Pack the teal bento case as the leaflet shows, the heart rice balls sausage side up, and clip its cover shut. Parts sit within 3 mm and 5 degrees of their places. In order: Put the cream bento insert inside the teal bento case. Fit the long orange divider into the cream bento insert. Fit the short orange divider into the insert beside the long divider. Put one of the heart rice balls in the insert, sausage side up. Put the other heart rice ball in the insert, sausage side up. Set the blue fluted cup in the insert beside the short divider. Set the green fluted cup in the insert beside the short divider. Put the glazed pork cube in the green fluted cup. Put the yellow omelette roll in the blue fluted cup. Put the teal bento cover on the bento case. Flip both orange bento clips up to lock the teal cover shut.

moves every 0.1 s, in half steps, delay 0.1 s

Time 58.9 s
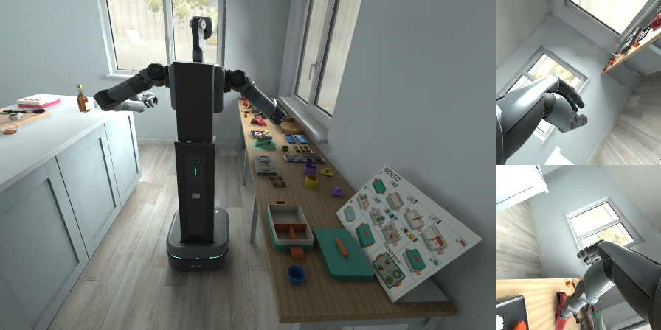C528 R527617709495575566426453548096t517487622i529606623m506607625r482607621e551589579 L335617696495575566462560430013t517468624i525438624m506438624r487460566e325581559

B510500500
B504500500
hold
hold
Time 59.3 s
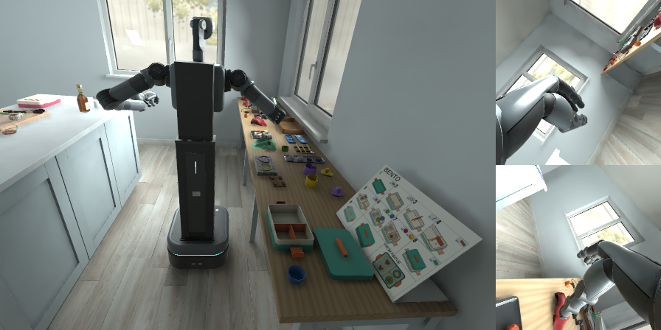C528 R527617712495575566426453548096t517487622i529606623m506607625r482607621e551589584 L334617700496575567462560430013t517468624i525438624m506438624r487460566e325581564

hold
hold
hold
Rm500493500r500499500
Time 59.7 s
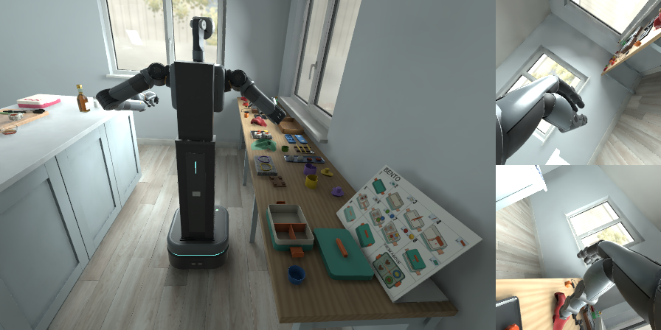C528 R527617712495575567426453548096t517487622i529606623m506607625r482607621e551589583 L334617699496574567462560430013t517468624i525438624m506438624r487460566e325581564

Rm500467495r502480501
Rm500445474r504448488
Ri500499500m500448458r505437458
Rm500471461r503457448
